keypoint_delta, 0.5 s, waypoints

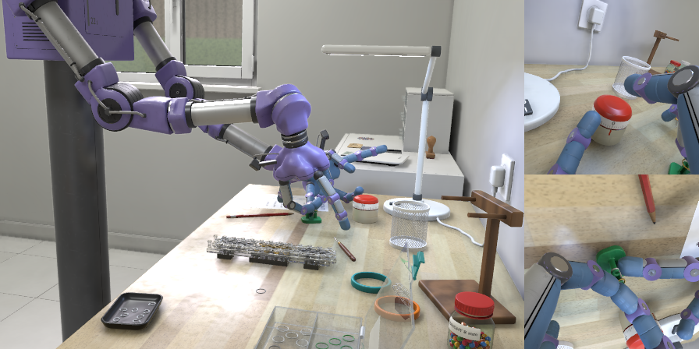R 130 361 1211, 26 95 18, 79 -32 53, 0, tips 0 -3 161, 127 0 173, 1 11 161, -115 0 177. L 241 300 1298, 59 -6 -81, -41 -88 -23, 45, tips 0 32 179, 146 0 158, 0 -32 179, -150 0 153. Camera 1130, 0 22 98, 100 -2 0

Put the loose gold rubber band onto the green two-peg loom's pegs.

R493510487514493520511489521t500506495i503500498m500488491r499500500 L498505501495498497504502503t500500500i500500500m500500500r491492487
